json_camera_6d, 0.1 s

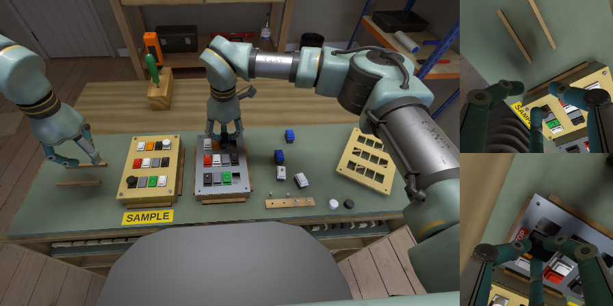R -17 -56 649, 0 57 82, 7 82 -57, 19, tips 0 -16 145, 16 9 146, -16 9 146. L -351 7 536, 0 61 79, -6 -79 61, 37, tips 0 27 146, 23 -14 147, -23 -13 147. Base. Head -4 52. Camera 578, 0 -61 -79
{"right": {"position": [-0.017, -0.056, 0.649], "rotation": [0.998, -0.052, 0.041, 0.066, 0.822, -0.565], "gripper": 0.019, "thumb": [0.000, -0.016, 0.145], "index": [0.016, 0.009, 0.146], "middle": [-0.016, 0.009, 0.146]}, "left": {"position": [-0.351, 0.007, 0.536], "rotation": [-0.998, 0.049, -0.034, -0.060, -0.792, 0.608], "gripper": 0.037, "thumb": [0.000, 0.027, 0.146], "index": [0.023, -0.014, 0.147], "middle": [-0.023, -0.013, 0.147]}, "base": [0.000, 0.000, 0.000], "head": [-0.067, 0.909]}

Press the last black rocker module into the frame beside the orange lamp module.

{"right": {"position": [-0.016, -0.056, 0.650], "rotation": [0.998, -0.052, 0.041, 0.066, 0.822, -0.565], "gripper": 0.005, "thumb": [0.000, -0.010, 0.143], "index": [0.006, 0.005, 0.141], "middle": [-0.005, 0.006, 0.141]}, "left": {"position": [-0.351, 0.007, 0.536], "rotation": [-0.998, 0.049, -0.034, -0.059, -0.792, 0.608], "gripper": 0.037, "thumb": [0.000, 0.026, 0.146], "index": [0.022, -0.013, 0.146], "middle": [-0.023, -0.013, 0.146]}, "base": [0.000, 0.000, 0.000], "head": [-0.067, 0.909]}
